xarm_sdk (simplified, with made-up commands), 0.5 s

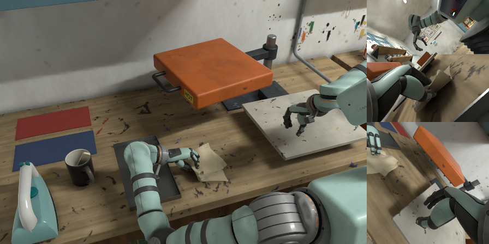R 417 -30 153, 0 -1 -100, 98 17 0, 32, tips 13 17 105, 18 61 105, 3 62 105. L 480 277 27, 0 -53 -85, 0 85 -53, 4, tips 13 -30 105, 18 -46 106, 3 -45 105. Camera -271 556 832, 75 -24 -61, -32 -95 -1
right.set_servo_cartesian([417.0, -29.7, 153.3, -179.9, 0.4, 100.0])
right.set_gripper_position(336)
right.move_thumb(13.0, 17.0, 104.7)
right.move_index(18.0, 61.3, 105.1)
right.move_middle(3.4, 61.8, 105.4)
left.set_servo_cartesian([479.6, 276.8, 27.1, -148.3, 0.1, -179.8])
left.set_gripper_position(38)
left.move_thumb(12.7, -29.5, 105.0)
left.move_index(18.0, -46.0, 105.8)
left.move_middle(3.5, -45.4, 105.5)

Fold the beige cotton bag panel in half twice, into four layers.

right.set_servo_cartesian([416.8, -29.9, 153.3, -179.9, 0.4, 100.0])
right.set_gripper_position(333)
right.move_thumb(13.1, 17.0, 104.8)
right.move_index(17.9, 61.2, 105.3)
right.move_middle(3.4, 61.0, 105.4)
left.set_servo_cartesian([479.4, 276.7, 28.5, -148.3, 0.1, -179.8])
left.set_gripper_position(584)
left.move_thumb(12.6, -6.0, 104.1)
left.move_index(18.0, -73.5, 105.1)
left.move_middle(3.4, -72.9, 105.3)
